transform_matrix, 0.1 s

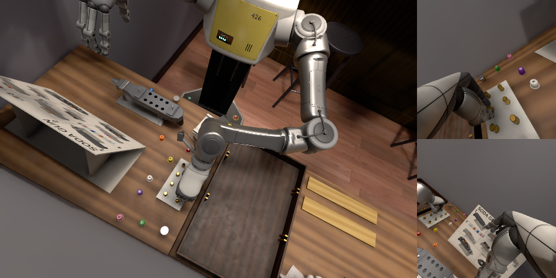R 514 -258 374, 0 0 -100, 100 0 0, 104, tips 9 -10 133, 25 112 135, 7 113 135, -11 113 131. L 724 41 44, 0 0 -100, -100 0 0, 1, tips 16 -38 135, 17 -63 136, 7 -47 80, -11 -43 72. Base. Camera 882 40 766, -46 1 -89, -34 92 19
right matrix: 0.000 1.000 -0.003 0.514 1.000 0.000 0.001 -0.258 0.001 -0.003 -1.000 0.374; gripper: 0.104; thumb: 0.009 -0.010 0.133; index: 0.025 0.112 0.135; middle: 0.007 0.113 0.135; ring: -0.011 0.113 0.131
left matrix: 0.000 -1.000 -0.002 0.724 -1.000 0.000 0.001 0.041 -0.001 0.002 -1.000 0.044; gripper: 0.001; thumb: 0.016 -0.038 0.135; index: 0.017 -0.063 0.136; middle: 0.007 -0.047 0.080; ring: -0.011 -0.043 0.072
base: 0.000 0.000 0.000

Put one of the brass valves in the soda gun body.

left gripper: 0.000; thumb: 0.017 -0.054 0.129; index: 0.020 -0.047 0.129; middle: 0.007 -0.047 0.077; ring: -0.011 -0.043 0.069
